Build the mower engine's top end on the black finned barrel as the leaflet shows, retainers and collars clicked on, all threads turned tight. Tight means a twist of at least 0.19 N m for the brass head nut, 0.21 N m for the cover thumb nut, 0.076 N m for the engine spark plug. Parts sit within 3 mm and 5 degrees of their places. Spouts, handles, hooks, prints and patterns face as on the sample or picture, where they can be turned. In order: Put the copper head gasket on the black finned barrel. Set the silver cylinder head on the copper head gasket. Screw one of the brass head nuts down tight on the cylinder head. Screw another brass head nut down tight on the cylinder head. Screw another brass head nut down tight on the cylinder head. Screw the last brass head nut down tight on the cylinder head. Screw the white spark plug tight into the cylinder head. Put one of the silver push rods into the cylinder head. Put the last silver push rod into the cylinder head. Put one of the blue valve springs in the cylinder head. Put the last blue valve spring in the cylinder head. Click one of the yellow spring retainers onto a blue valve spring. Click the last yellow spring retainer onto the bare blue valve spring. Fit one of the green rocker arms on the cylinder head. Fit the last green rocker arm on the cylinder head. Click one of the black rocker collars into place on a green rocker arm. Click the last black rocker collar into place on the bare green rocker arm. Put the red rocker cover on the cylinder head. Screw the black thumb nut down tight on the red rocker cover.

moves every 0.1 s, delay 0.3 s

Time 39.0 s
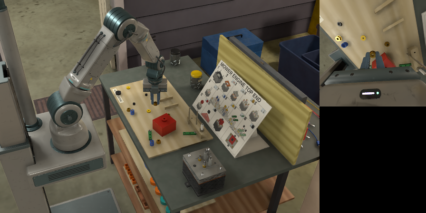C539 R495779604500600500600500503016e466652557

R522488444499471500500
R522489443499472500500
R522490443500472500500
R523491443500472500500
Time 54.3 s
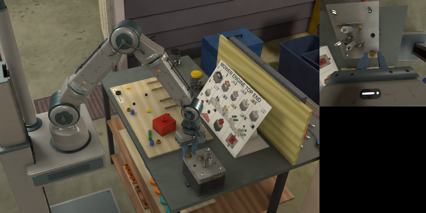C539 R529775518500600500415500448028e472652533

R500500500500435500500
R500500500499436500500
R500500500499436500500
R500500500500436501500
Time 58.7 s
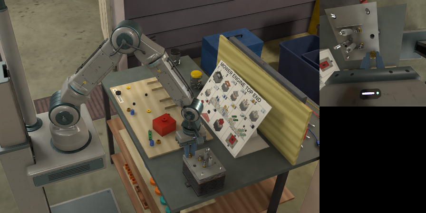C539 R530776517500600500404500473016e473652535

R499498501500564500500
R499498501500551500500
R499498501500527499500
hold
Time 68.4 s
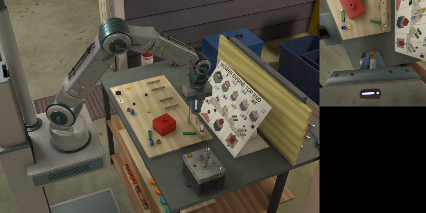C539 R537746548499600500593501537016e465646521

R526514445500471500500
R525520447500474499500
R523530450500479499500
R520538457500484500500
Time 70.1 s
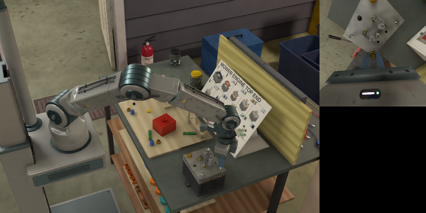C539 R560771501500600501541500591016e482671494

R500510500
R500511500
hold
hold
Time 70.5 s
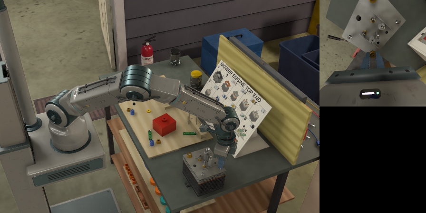C539 R560772501500600500541499591016e483672494

hold
R499502500
R499496500
R499495500
R500495500
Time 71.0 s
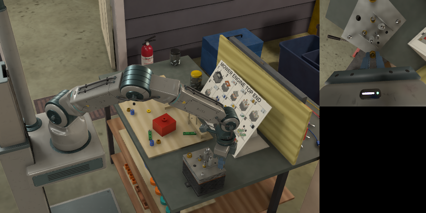C539 R560772501501600500541500591016e483672495

hold
hold
hold
R500501500
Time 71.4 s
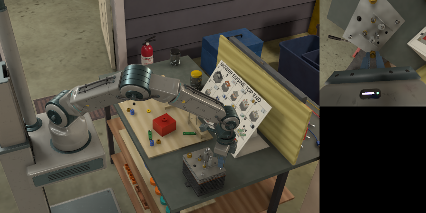C539 R560771501500600501541500591016e482671494

R500503499
R500505499
R500505500
R500504500
hold
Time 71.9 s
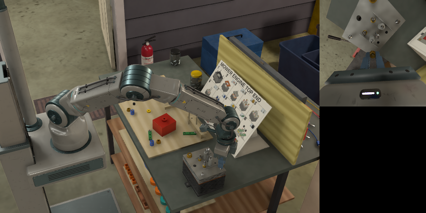C539 R560772501500600501541499591016e482671494

hold
hold
R500503500
R500506500
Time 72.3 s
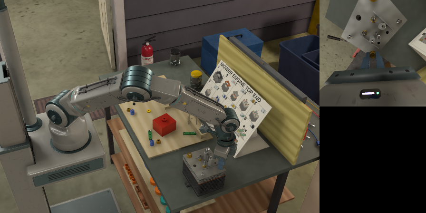C539 R560773501500600501541500591016e483672494

hold
R500502500
hold
hold
R500499500500525500500
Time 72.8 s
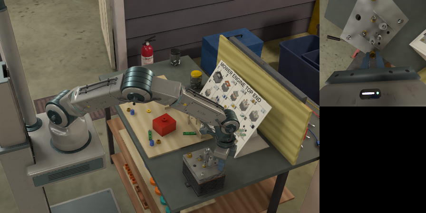C539 R559775501500600501541500591016e483673494

R500499500500550500500
R500499500500564500500
R500499500500565500500
R500499500500565500500
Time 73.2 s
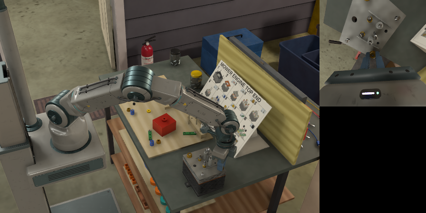C539 R559775501500600501559499581016e483673495

R500499500500565500500
R500499500500564500500
R500499500500564500500
R500499500500565500500
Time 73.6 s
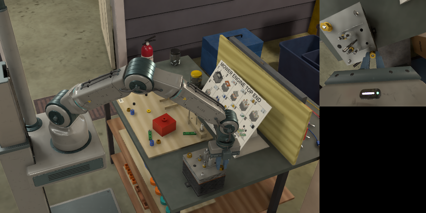C539 R559775501500600501600500504016e485670503

R500499500500565500500
R500499500500565500500
R500499500500565500500
R500499500500565500500
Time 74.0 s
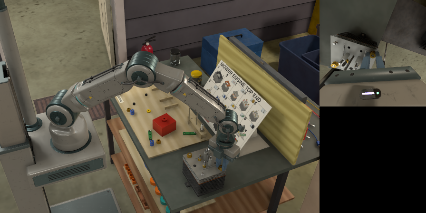C539 R560775501500600501565501424016e486669511

R500499500500564500500
R500499500500564500500
R500499501500565500500
R500499501500565499500
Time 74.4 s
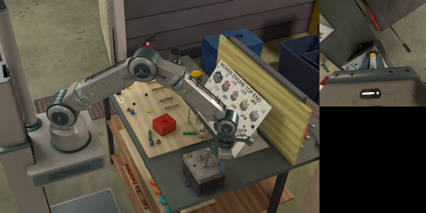C539 R560775501499600501481501402016e488670519

R500499501500565499500
R500499501500564500500
R500498500500564500500
R500498501500565500500
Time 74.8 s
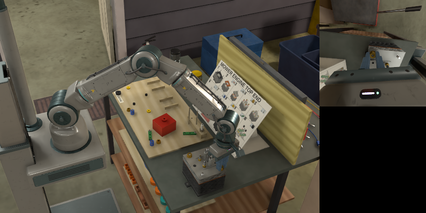C539 R560776501500600501407500463016e490672528

R500498501500565500500
R500498501500565500500
R500498501500564499500
R500498501500565499500
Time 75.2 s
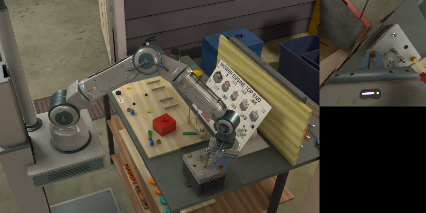C539 R559776501499600501408499540016e491674534

R500498501500565500500
R500498501500565500500
R500498501500560500500
R500498501500540500500
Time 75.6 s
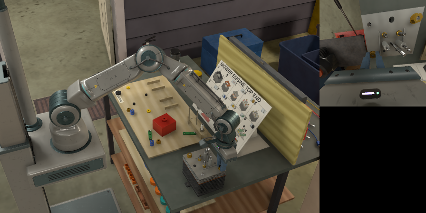C539 R559776501500600501474499597016e493678541

hold
hold
hold
R500498501500499500512
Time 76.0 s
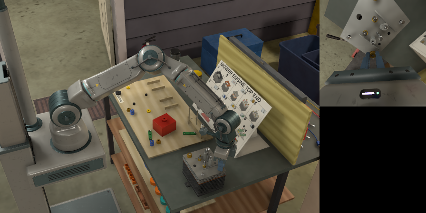C539 R560776501500600501541499591016e494682546

hold
hold
hold
R499501499500487500500
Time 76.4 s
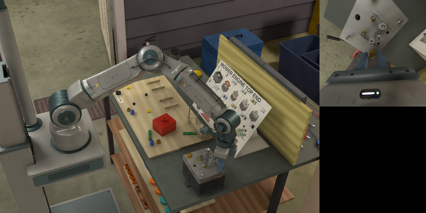C539 R560775501500600501541499591028e494682546

R499501499500463500500
R500500499500444500500
R500500500500436500500
R500500500500435500500
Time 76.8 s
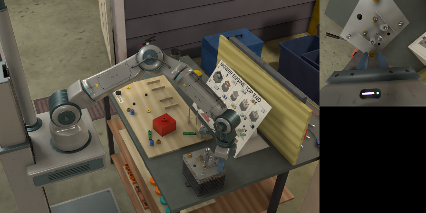C539 R560775501500600501530499595028e494681546

R500500500500435500500
R500499499500435500500
R500499500500435500500
R500500500500436500500
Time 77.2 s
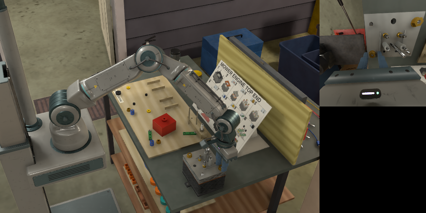C539 R559775501500600501446499584028e492677540

R500500500500436500500
R500500500500435500500
R500500500500435500500
R499500500500435500500
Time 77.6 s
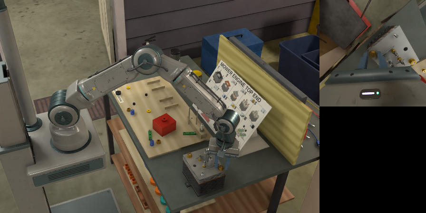C539 R560775501500600501401500511028e491673533

R500500500500436500500
R500499500500436500500
R500500500500435500500
R500501500500435500500
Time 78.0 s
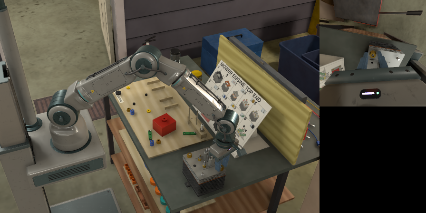C539 R559775501500600501430501429028e489671525

R500501500500435500500
R500500500500436500500
R500500500500436500500
R500500500500436500500
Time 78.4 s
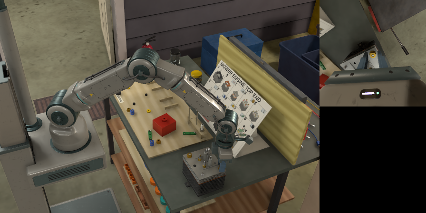C539 R560775501500600501523501403028e487669515

R500500500500435500500
R500500500500435500500
R499500500500435500500
R500500500500435500500
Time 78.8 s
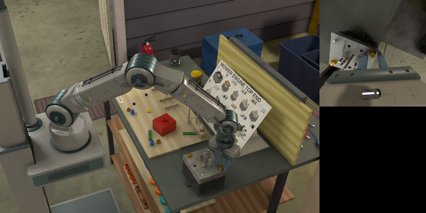C539 R560775501500600501590501457028e486670507

R500500500500436499500
R500500500500436499500
R499501500500435500500
R500500501500448500500
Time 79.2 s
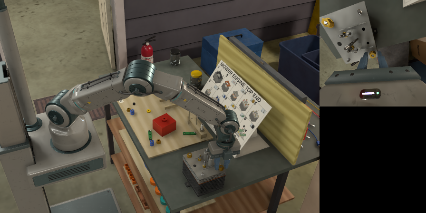C539 R560775501499600501594500534028e485671501

R500500500500473500500
R500500500500492500500
hold
R500500500
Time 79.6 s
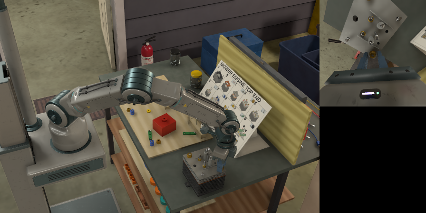C539 R560775501500600501543499590028e483674493

R500500500500501500472
hold
R500500500
hold
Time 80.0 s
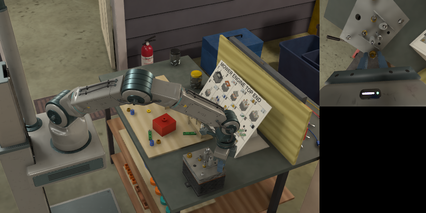C539 R560775501500600501541500591028e483674493

R500500501500504500500
R500500501500525500500
R500500500500548500500
R500500500500561500500
R500500500500564500500
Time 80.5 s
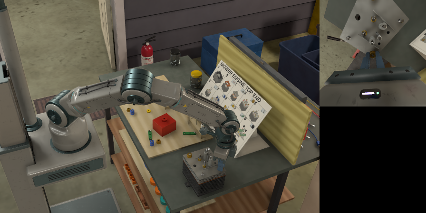C539 R560775501500600501543500590016e483674493

R500500500500565500500
R500500500500565500500
R500500501500565500500
R500500501500565500500
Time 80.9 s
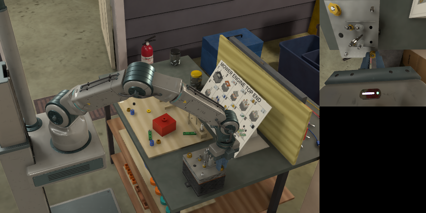C539 R560775501500600501593500537016e484671499

R500500501500564500500
R500500500500564500500
R500499500500565500500
R500499500500565500500
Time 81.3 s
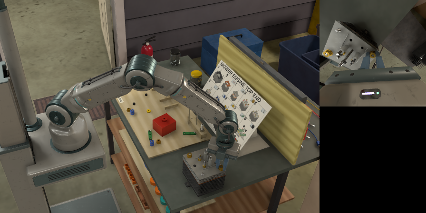C539 R559775501500600501587500450016e486670507

R500499500500565500500
R500499500500564500500
R500499500500565500500
R500499501500565500500
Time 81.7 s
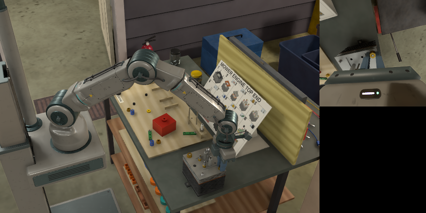C539 R559776501500600501515501401016e487669516

R500499501500565500500
R500499501500564500500
R500499500500564500500
R500499500500564500500
